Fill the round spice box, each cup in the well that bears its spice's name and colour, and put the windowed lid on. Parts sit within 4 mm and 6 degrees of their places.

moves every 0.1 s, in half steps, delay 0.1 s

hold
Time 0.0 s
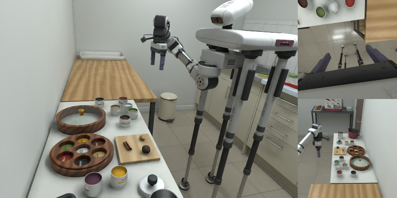C522 R516561520500600500465500594110e544539598

Re490510499
Re478522496
hold
hold
hold
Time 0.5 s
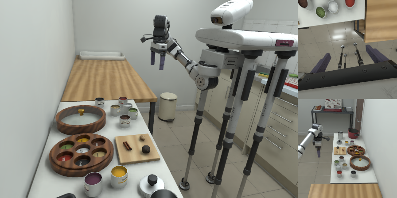C522 R516561520500600500465500594110e541542597

Re494506499
hold
hold
hold
B505504500
B515510500
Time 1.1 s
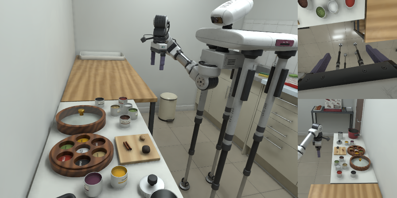C522 R516561520500600500465500594110e541543597

B527518500
B538525500
B545530500
B549532500
B551533500
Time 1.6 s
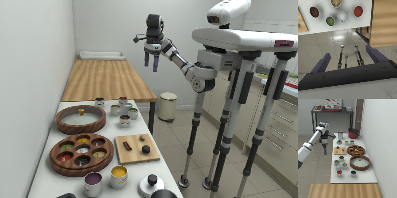C522 R505561505500600500465500594110e530543582

B549532500
B544529500
B537525500
B528518500
B516511500
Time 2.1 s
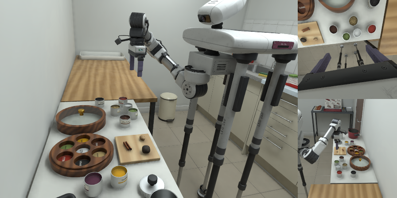C522 R488561480500600500465500594110e512542557

hold
hold
hold
hold
hold
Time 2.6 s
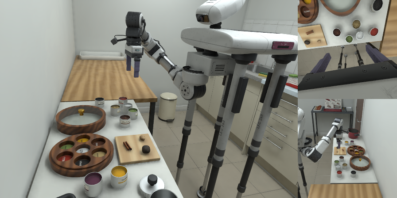C522 R485561476500600500465500594110e510542553

hold
R502516502e515492508
R504534502500502500464e528488517
R506550505500514500500e528498521
R508564505500526500500e524508523
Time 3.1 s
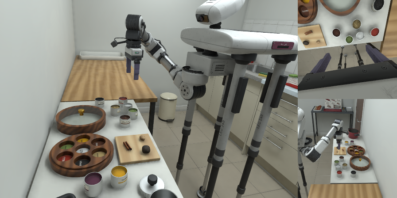C522 R485565476500600500465500594110e513541555

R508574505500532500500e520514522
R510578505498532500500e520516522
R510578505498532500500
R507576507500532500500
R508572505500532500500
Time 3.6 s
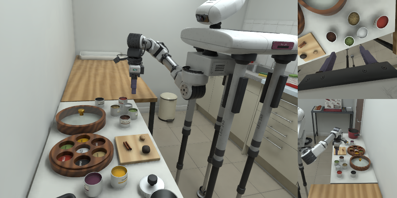C522 R487585478500600500493500600074e518545561

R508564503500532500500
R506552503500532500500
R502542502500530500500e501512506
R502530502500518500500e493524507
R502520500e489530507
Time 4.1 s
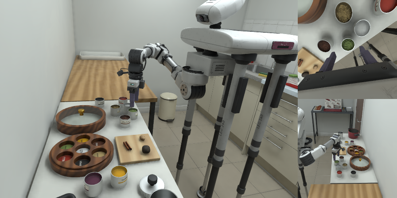C522 R489601479500600500523500597074e520547563

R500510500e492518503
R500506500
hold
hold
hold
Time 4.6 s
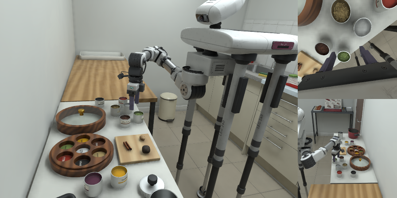C522 R489604479500600500525500597074e518552564

R507502493
R514506483
R521510476500492500500
R523510474498486500500
R520512478498490500500
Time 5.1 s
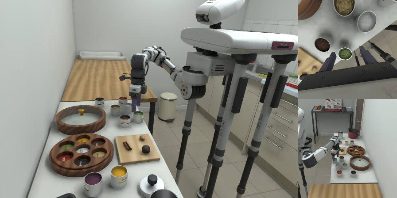C522 R492606475500600500521500598074e516551562

R514514483500496500500
R507524491
R502534496500500500490
R502532498
R502524500
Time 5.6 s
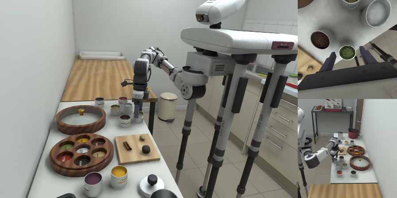C522 R495612472500600500518500598074e512553560

R500512500
R500504500
hold
R500500500500500500480
hold
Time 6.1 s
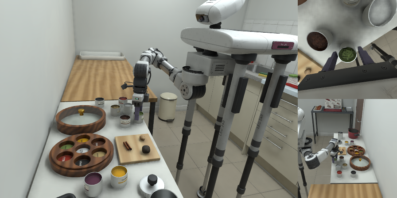C522 R495615472500600500518500598057e512554560

hold
hold
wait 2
R498478500
R496452498
R487430487
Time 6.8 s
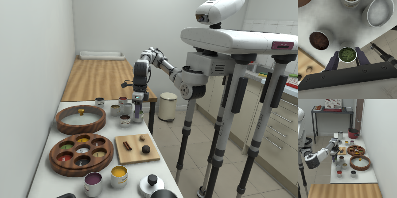C522 R495611472500600500518500598051e512553560

R475422471500502500500
R455442451
R440468434500502500500e430498435
R433486425500502500500e421512426
R431496423500502500500
